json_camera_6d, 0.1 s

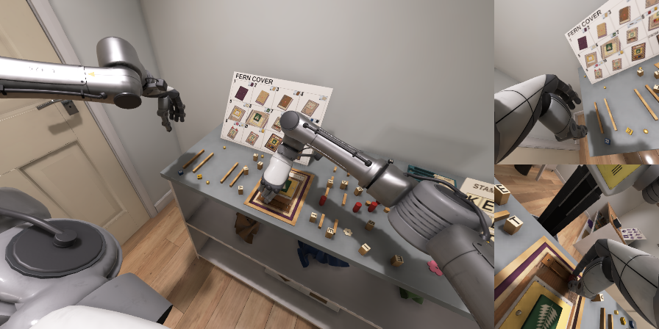R 70 105 645, -23 66 72, -47 57 -67, 3, tips 16 37 134, 17 64 135, 7 48 68, -11 47 60. L -236 -137 642, 0 75 66, -23 65 -73, 45, tips 13 -19 134, 25 -83 136, 6 -78 134, -12 -80 131. Base. Head 28 41. Camera 535, 0 -75 -66
{"right": {"position": [0.070, 0.105, 0.645], "rotation": [0.852, 0.493, -0.175, -0.470, 0.572, -0.672], "gripper": 0.003, "thumb": [0.016, 0.037, 0.134], "index": [0.017, 0.064, 0.135], "middle": [0.007, 0.048, 0.068], "ring": [-0.011, 0.047, 0.060]}, "left": {"position": [-0.236, -0.137, 0.642], "rotation": [0.972, 0.154, -0.177, -0.234, 0.645, -0.727], "gripper": 0.045, "thumb": [0.013, -0.019, 0.134], "index": [0.025, -0.083, 0.136], "middle": [0.006, -0.078, 0.134], "ring": [-0.012, -0.080, 0.131]}, "base": [0.000, 0.000, 0.000], "head": [0.495, 0.722]}

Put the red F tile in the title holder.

{"right": {"position": [0.070, 0.105, 0.645], "rotation": [0.852, 0.493, -0.175, -0.470, 0.572, -0.672], "gripper": 0.000, "thumb": [0.019, 0.047, 0.131], "index": [0.019, 0.055, 0.132], "middle": [0.007, 0.048, 0.068], "ring": [-0.011, 0.047, 0.060]}, "left": {"position": [-0.236, -0.138, 0.642], "rotation": [0.972, 0.155, -0.176, -0.234, 0.646, -0.726], "gripper": 0.062, "thumb": [0.009, 0.006, 0.134], "index": [0.020, -0.105, 0.136], "middle": [0.006, -0.049, 0.097], "ring": [-0.012, -0.044, 0.098]}, "base": [0.000, 0.000, 0.000], "head": [0.495, 0.722]}
